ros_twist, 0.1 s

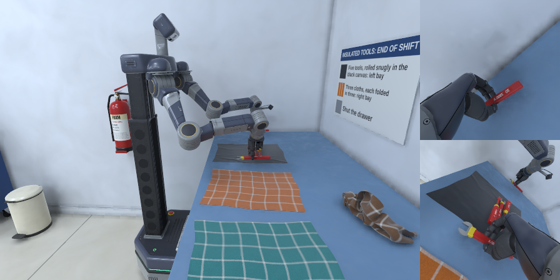R 499 -179 868, 0 0 -100, -1 100 0, 13, tips 15 33 124, 24 60 126, 6 61 125, -10 42 56, -22 41 52. L 568 347 871, 0 0 -100, -10 -100 0, 13, tips 15 -31 124, 23 -59 125, 5 -59 125, -10 -42 56, -22 -42 50. Base. Camera 420 -1226 1282, -12 95 -30, 99 11 -4

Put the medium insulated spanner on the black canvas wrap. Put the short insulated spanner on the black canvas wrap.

right_twist: {linear: {x: 0.000, y: 0.000, z: 0.000}, angular: {x: 0.00, y: 0.00, z: 0.00}}
right_gripper: {position: 0.000}
right_thumb: {thumb_x: 0.000, thumb_y: 0.000, thumb_z: 0.000}
right_index: {index_x: 0.000, index_y: 0.000, index_z: 0.000}
right_middle: {middle_x: 0.000, middle_y: 0.000, middle_z: 0.000}
right_ring: {ring_x: 0.000, ring_y: 0.000, ring_z: 0.000}
right_little: {little_x: 0.000, little_y: 0.000, little_z: 0.000}
left_twist: {linear: {x: -0.010, y: -0.098, z: 0.027}, angular: {x: 0.00, y: 0.00, z: -0.48}}
left_gripper: {position: 0.000}
left_thumb: {thumb_x: 0.000, thumb_y: 0.000, thumb_z: 0.000}
left_index: {index_x: 0.000, index_y: 0.000, index_z: 0.000}
left_middle: {middle_x: 0.000, middle_y: 0.000, middle_z: 0.000}
left_ring: {ring_x: 0.000, ring_y: 0.000, ring_z: 0.000}
left_little: {little_x: 0.000, little_y: 0.000, little_z: 0.000}
cmd_vel: {linear: {x: 0.000, y: 0.000}, angular: {z: 0.00}}
